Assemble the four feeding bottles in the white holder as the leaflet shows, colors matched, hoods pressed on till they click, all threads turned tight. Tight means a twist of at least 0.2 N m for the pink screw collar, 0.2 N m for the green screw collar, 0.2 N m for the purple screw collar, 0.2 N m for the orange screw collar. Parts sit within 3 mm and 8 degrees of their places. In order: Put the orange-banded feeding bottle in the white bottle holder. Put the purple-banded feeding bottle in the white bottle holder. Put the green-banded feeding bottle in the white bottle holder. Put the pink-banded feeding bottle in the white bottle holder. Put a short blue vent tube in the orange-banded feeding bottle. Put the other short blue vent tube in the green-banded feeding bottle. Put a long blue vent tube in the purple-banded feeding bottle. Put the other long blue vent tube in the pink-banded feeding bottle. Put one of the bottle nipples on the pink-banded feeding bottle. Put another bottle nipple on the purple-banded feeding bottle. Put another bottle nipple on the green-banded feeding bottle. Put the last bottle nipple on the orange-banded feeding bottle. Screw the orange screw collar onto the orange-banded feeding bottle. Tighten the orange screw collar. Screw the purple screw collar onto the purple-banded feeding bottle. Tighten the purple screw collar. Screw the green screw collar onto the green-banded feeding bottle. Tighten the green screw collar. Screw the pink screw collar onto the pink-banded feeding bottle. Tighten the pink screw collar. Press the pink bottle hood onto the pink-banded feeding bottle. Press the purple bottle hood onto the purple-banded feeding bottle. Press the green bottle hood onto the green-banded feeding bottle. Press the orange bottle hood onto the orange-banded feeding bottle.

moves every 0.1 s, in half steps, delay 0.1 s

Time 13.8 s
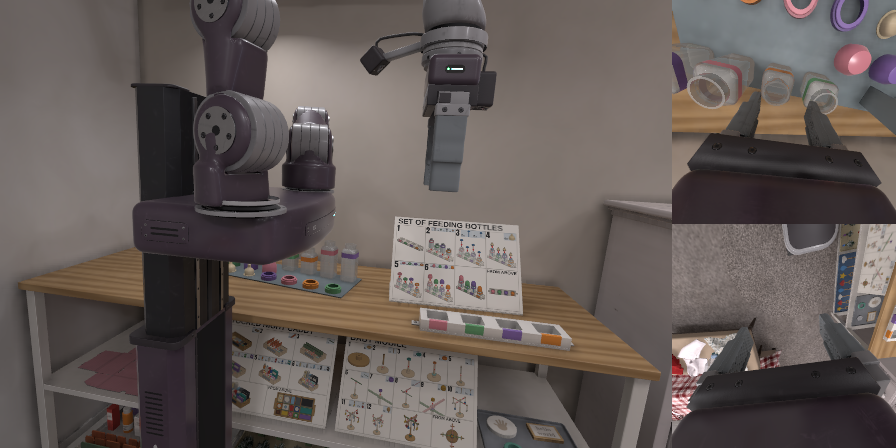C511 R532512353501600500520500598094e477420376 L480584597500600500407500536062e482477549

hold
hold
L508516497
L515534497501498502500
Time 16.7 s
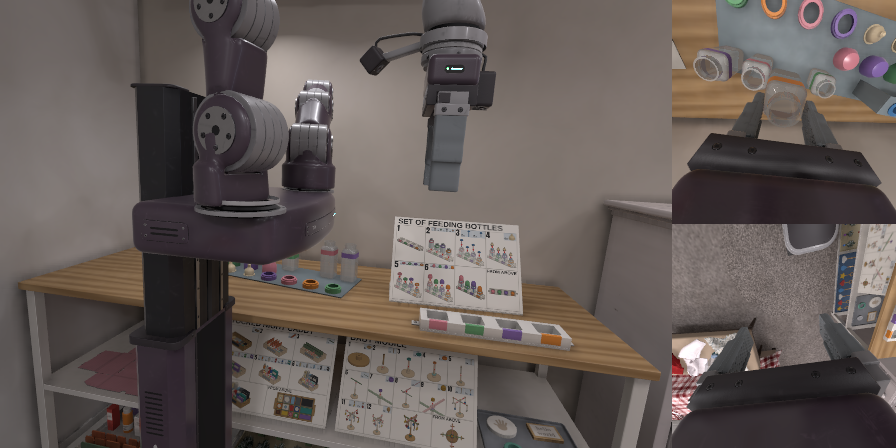C511 R532512353501600500520500598094e477420376 L489560591500600501406499534054e488456539

L584464424498494501500
L587474424497496499500
L587484425
L589488423499496498500
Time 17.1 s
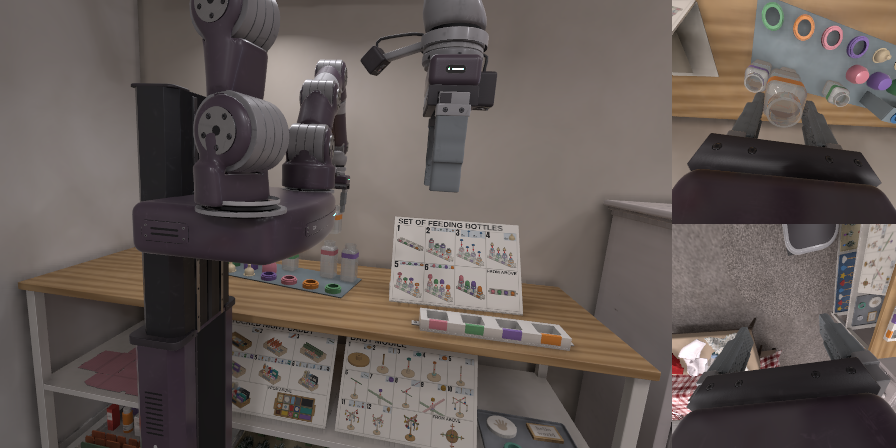C511 R532512353501600500520500598094e477420376 L507552577499600501405499531054e497444529

L587492422
L587496422499496498500
L587502422
L586504420499496498500
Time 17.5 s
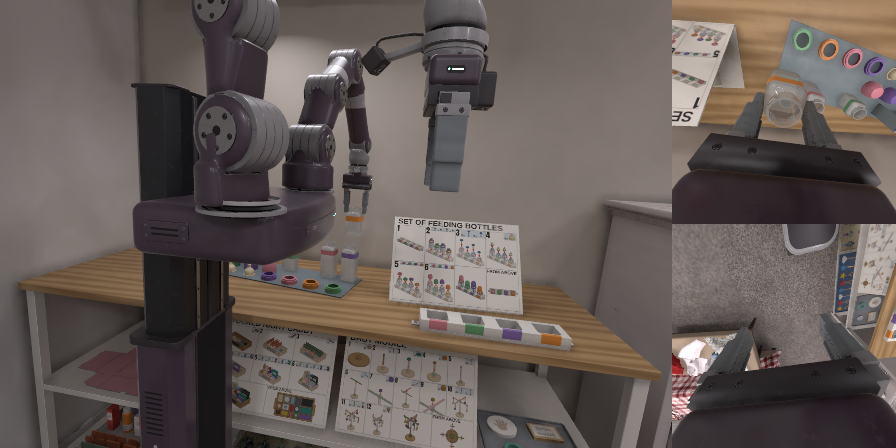C511 R532512353501600500520500598094e477420376 L525550562499600501404499528054e507440520

Re500502500 L587506422e553494471
L589510423499496498500
L587514422
L586514423498498497500
